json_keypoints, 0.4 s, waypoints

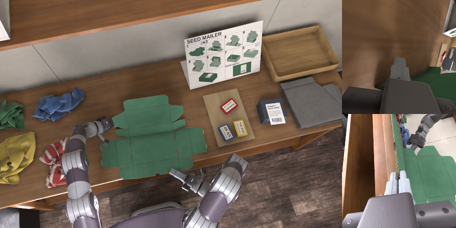R 324 -154 4, 68 73 -5, 7 0 100, 6. L 631 58 37, 26 -72 -64, -4 -67 74, 0. Base. Camera 95 -93 1390, 36 -9 -93, -24 -97 0
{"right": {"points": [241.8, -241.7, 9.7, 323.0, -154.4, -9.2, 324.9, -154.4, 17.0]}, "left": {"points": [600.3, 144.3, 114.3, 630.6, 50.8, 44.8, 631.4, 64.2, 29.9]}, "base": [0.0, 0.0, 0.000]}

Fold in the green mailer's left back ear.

{"right": {"points": [263.2, -242.9, 75.1, 328.4, -154.9, 25.1, 338.9, -155.4, 42.1]}, "left": {"points": [600.1, 144.2, 114.3, 630.6, 50.7, 44.8, 631.3, 64.1, 30.0]}, "base": [0.3, -0.3, 0.000]}
